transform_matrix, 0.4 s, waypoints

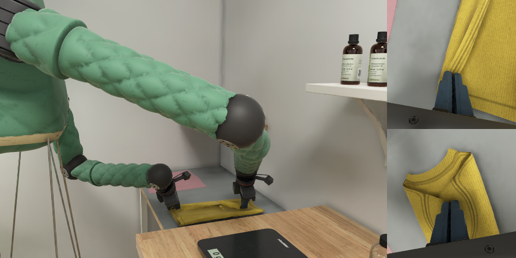R 798 -2 827, 18 39 -90, -16 -90 -41, 2. L 549 77 825, 43 49 -76, 0 -84 -55, 2. Base. Camera 208 -1131 1360, 32 93 -18, 95 -32 0
right matrix: 0.971 -0.160 0.179 0.798 -0.219 -0.896 0.387 -0.002 0.098 -0.415 -0.905 0.827; gripper: 0.002
left matrix: 0.905 -0.004 0.426 0.549 -0.236 -0.838 0.492 0.077 0.355 -0.545 -0.759 0.825; gripper: 0.002
base: 0.000 0.000 0.000

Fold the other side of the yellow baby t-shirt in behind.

right matrix: 0.970 -0.176 0.167 0.797 -0.229 -0.892 0.389 -0.003 0.080 -0.416 -0.906 0.825
left matrix: 0.905 -0.005 0.426 0.549 -0.237 -0.836 0.495 0.078 0.353 -0.549 -0.757 0.824; gripper: 0.003
